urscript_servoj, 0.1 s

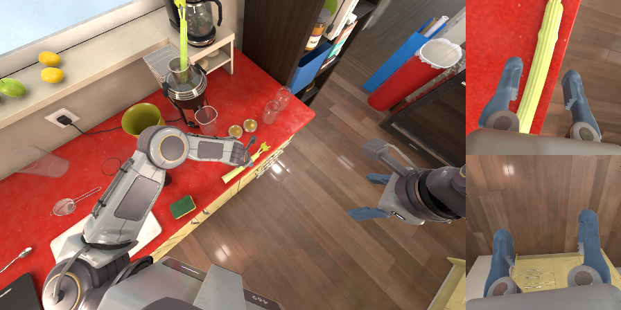R joints 168 29 42 107 70 -57 80, 337 -217 432, 8 4 -100, 95 -31 7, 72. L joints 101 0 37 81 27 -2 146, 465 41 69, 30 -18 -94, -51 -86 0, 44. Torso joints 662. Base. Camera 213 18 759, 34 12 -93, 33 -94 0
servoj([2.9255, 0.5069, 0.7245, 1.8660, 1.2155, -0.9904, 1.3943]) # right
rq_move(0) # right
servoj([1.7651, -0.0050, 0.6523, 1.4111, 0.4705, -0.0262, 2.5408]) # left
rq_move(98) # left
set_torso([0.662])
set_base([0.000, 0.000, 0.0000])

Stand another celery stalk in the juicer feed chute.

servoj([1.7069, -0.0344, 0.6375, 1.3273, 0.4573, -0.0456, 2.5206]) # left
set_base([0.000, 0.000, 0.0001])
